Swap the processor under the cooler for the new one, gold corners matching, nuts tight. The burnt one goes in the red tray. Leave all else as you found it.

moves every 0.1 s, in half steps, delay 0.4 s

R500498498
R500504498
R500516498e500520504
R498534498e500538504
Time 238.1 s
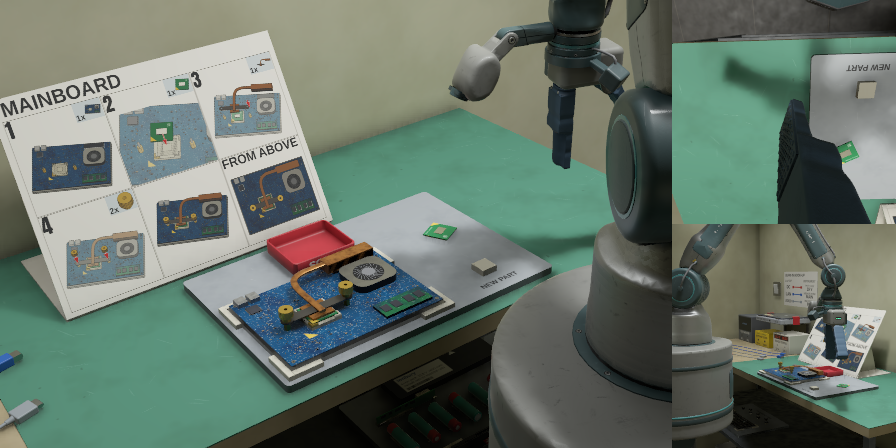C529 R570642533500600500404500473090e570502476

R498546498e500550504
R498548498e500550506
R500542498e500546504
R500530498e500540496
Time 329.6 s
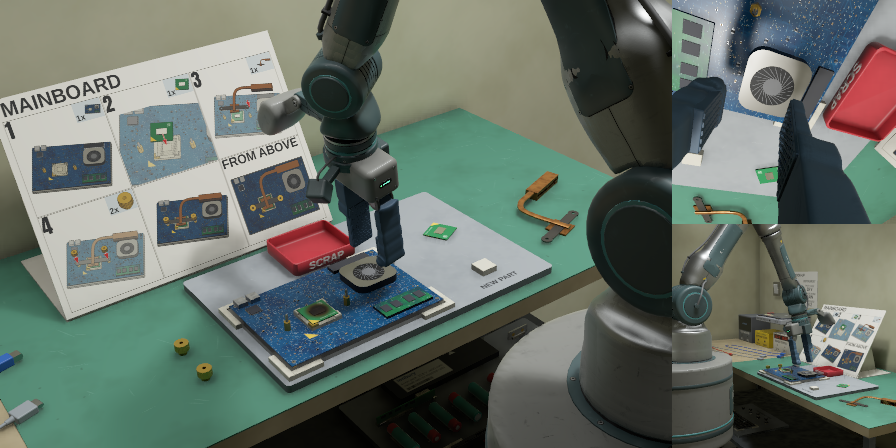C529 R503659517506597522439487578045e532516464

R487516483
R500508494498502502500
R502502498
hold
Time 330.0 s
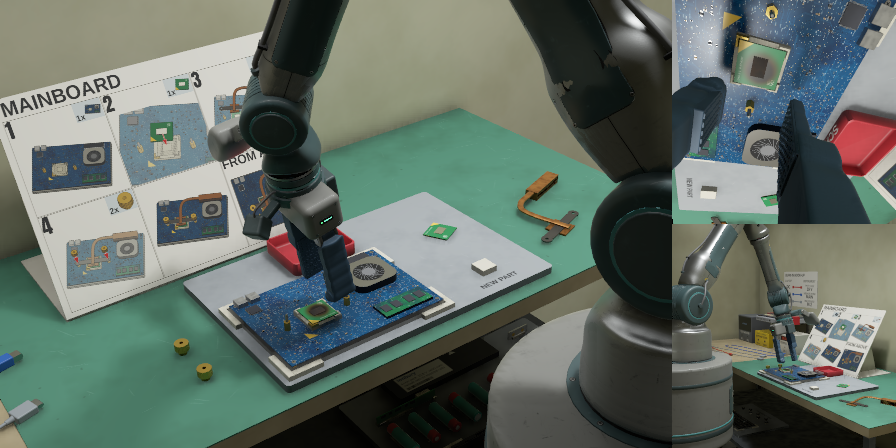C529 R488661502510596524444486582045e521518456

hold
hold
hold
R504496500
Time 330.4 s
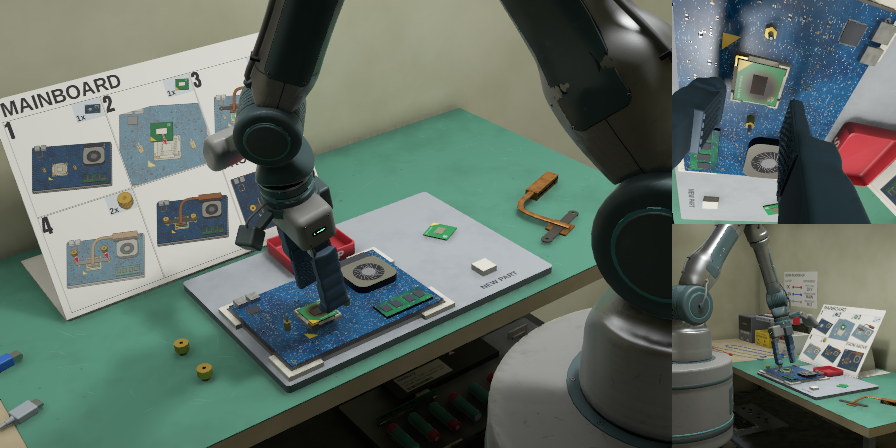C529 R486664500510597524445486582045e519519456

R506496500
hold
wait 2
R502504498
R502512496
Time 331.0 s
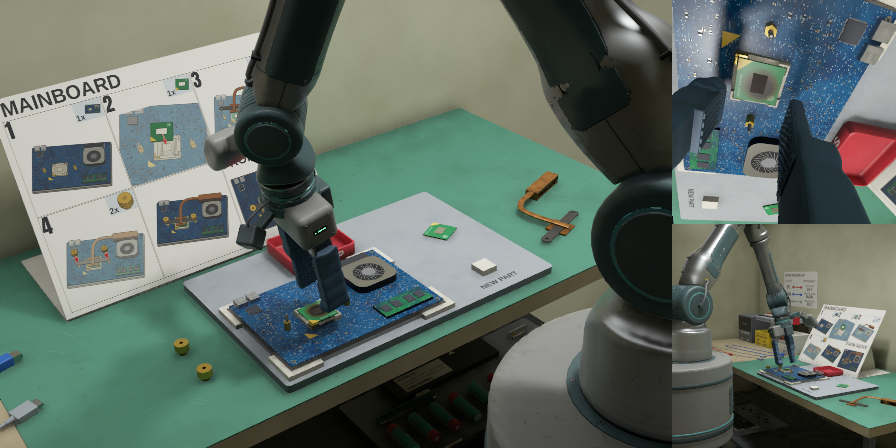C529 R486663501510597523445486582045e519519456

R504520496
R504522496500500500497
R504518498
R502510498
R502504498
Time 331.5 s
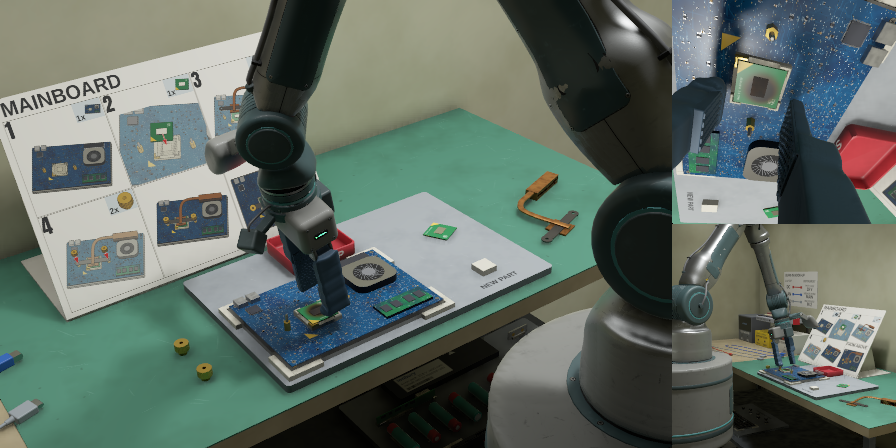C529 R486665500510597523445486582045e518520457

hold
hold
hold
hold
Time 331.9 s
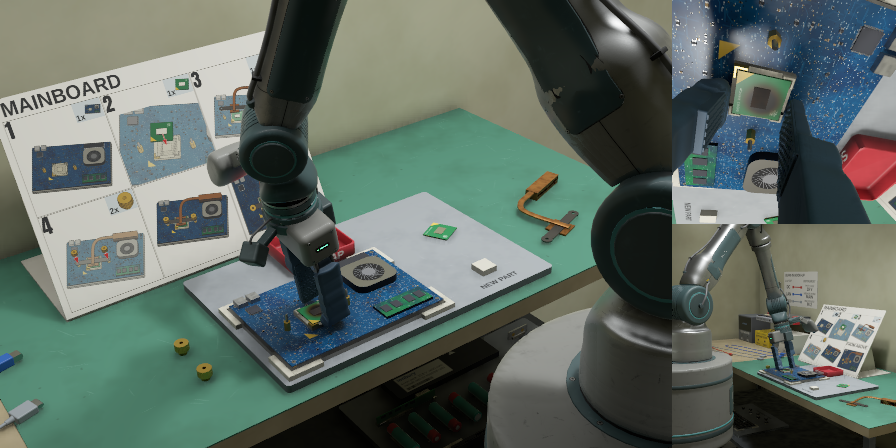C529 R487669500510597523445486582042e516522458

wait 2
R504500500
hold
R502502498
hold
R502502498
hold
R502498498
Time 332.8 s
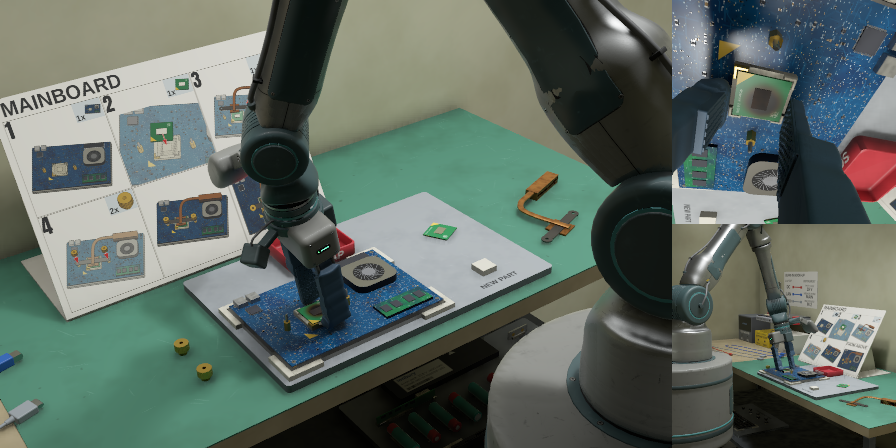C529 R487669500510597523445486582042e516522459

hold
hold
hold
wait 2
R504498498
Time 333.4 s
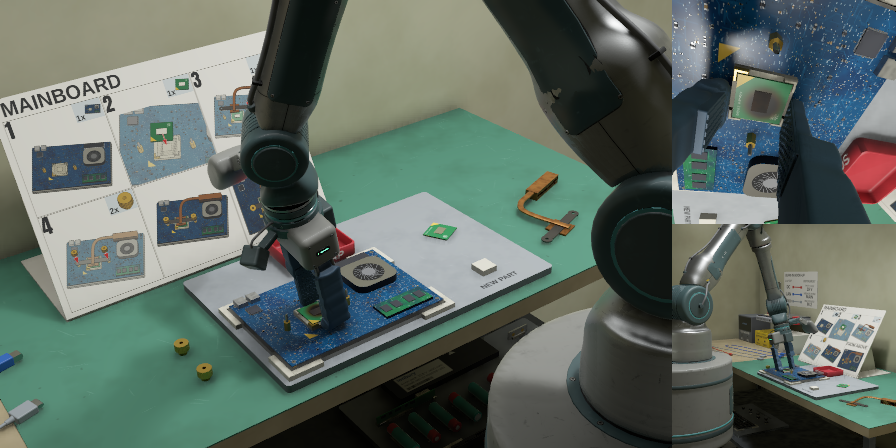C529 R487670500510597523445486582042e515523459

R504498496502498500493
hold
R504498498500500500500
R502498500
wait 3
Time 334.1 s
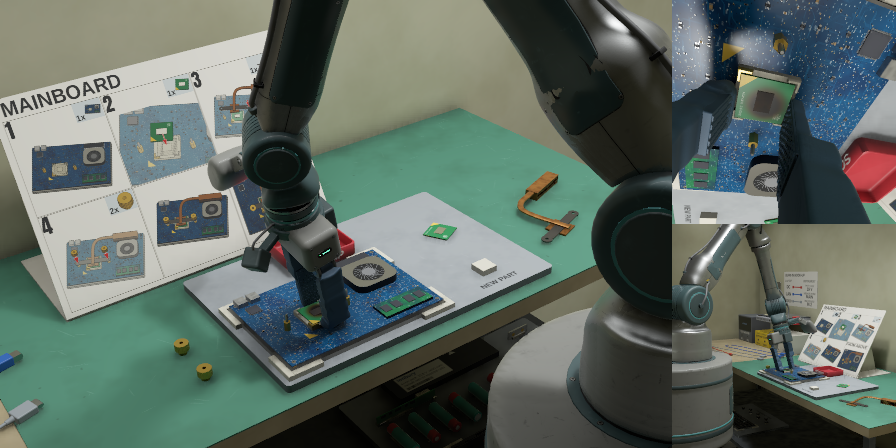C529 R487670500510596524444485582036e515523458

R502498500502500500490
R502498500502500500490
R502498500500500500490
hold
hold
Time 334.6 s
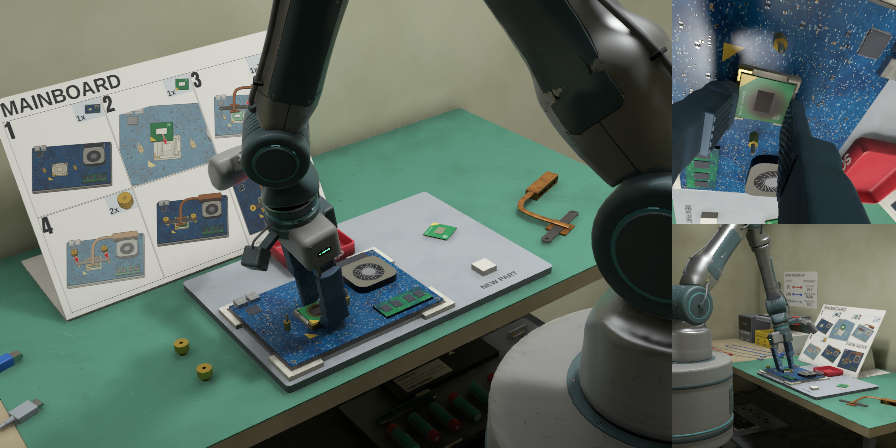C529 R487670500510597523445486582036e515523458

hold
hold
hold
hold
